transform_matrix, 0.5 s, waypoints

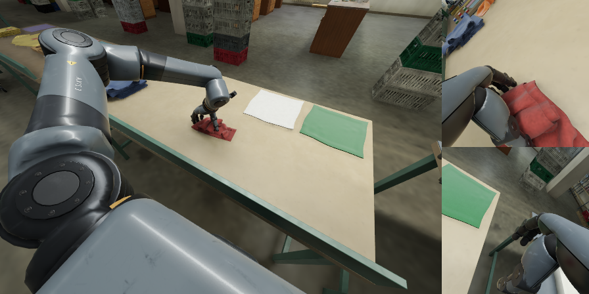R 529 -365 1000, 0 0 -100, 94 -33 0, 70, tips 17 4 123, 27 90 125, 6 90 124, -16 90 121. L 549 336 821, -1 -8 -100, -25 -96 9, 96, tips 16 13 121, 29 -106 123, 6 -107 125, -18 -107 121. Base. Head 28 52. Camera 117 35 1308, 54 29 -79, 47 -88 0
right matrix: 0.333 0.943 -0.003 0.529 0.943 -0.333 -0.001 -0.365 -0.002 -0.002 -1.000 1.000; gripper: 0.070; thumb: 0.017 0.004 0.123; index: 0.027 0.090 0.125; middle: 0.006 0.090 0.124; ring: -0.016 0.090 0.121
left matrix: 0.968 -0.250 -0.013 0.549 -0.250 -0.964 -0.085 0.336 0.009 0.085 -0.996 0.821; gripper: 0.096; thumb: 0.016 0.013 0.121; index: 0.029 -0.106 0.123; middle: 0.006 -0.107 0.125; ring: -0.018 -0.107 0.121
base: 0.000 0.000 0.000
head: 0.488 0.907

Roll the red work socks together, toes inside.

right index: 0.027 0.090 0.124; ring: -0.016 0.091 0.121
left matrix: 0.968 -0.250 -0.019 0.548 -0.251 -0.962 -0.107 0.332 0.008 0.109 -0.994 0.820; gripper: 0.058; thumb: 0.016 -0.013 0.124; index: 0.027 -0.081 0.125; middle: 0.006 -0.087 0.125; ring: -0.016 -0.086 0.121
head: 0.486 0.908
